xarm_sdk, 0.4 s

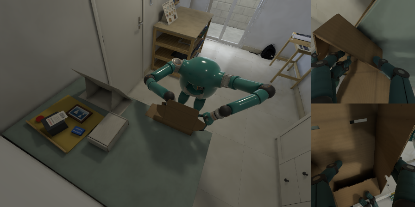R 510 -32 885, -24 33 -91, -96 2 27, 100, tips 0 -59 145, 12 59 147, -12 58 146. L 557 115 919, 20 -55 -81, 79 58 -20, 59, tips 0 32 146, 12 -50 148, -12 -36 148. Base. Camera 1229 69 1794, -61 -25 -75, -45 89 7
right.set_servo_cartesian([509.9, -32.5, 885.2, 163.7, 18.2, -96.5])
right.set_gripper_position(677)
right.move_thumb(0.0, -59.1, 144.9)
right.move_index(11.5, 58.9, 146.7)
right.move_middle(-11.5, 57.8, 146.2)
left.set_servo_cartesian([557.1, 114.8, 919.3, -165.9, 33.5, 134.2])
left.set_gripper_position(396)
left.move_thumb(0.0, 32.5, 145.9)
left.move_index(11.5, -50.4, 148.3)
left.move_middle(-11.5, -36.3, 147.6)
base.move(0.0, 0.0, 0.0)

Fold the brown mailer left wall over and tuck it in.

right.set_servo_cartesian([507.7, -32.6, 873.9, 161.4, 17.1, -97.2])
right.set_gripper_position(655)
right.move_thumb(0.0, -57.6, 145.8)
right.move_index(11.5, 58.4, 147.0)
right.move_middle(-11.5, 56.1, 146.6)
left.set_servo_cartesian([551.7, 115.2, 920.0, -170.0, 27.2, 135.0])
left.set_gripper_position(395)
left.move_thumb(0.0, 38.4, 144.5)
left.move_index(11.5, -41.0, 146.2)
left.move_middle(-11.5, -39.9, 146.2)
